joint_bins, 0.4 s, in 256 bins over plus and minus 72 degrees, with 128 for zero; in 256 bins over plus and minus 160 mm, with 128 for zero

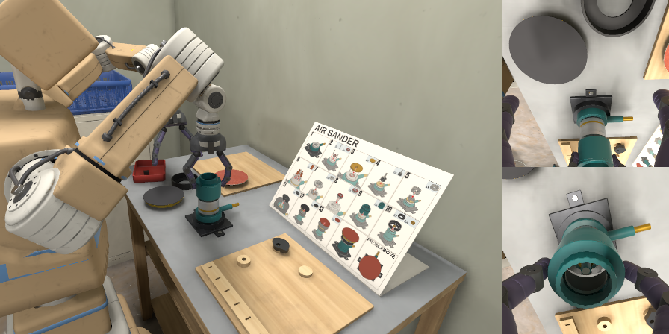R joints 135 -8 -117 82 -62 45 -160, 391 -33 125, -1 0 -100, 95 -30 -1, 62, tips 0 -39 146, 0 40 146. L joints 129 36 -106 110 -63 32 -7, 381 155 136, 0 -34 -94, 100 -1 0, 126, tips 0 75 146, 0 -74 147. Torso joints 369. Base. Camera 39 -721 524, 53 74 -41, 83 -56 5

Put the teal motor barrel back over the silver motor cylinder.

128 128 128 128 128 128 128 95 128 128 128 128 128 128 128 128 128 128 128 128 128 255 128 128 128 128 128 128 128 128 128 128
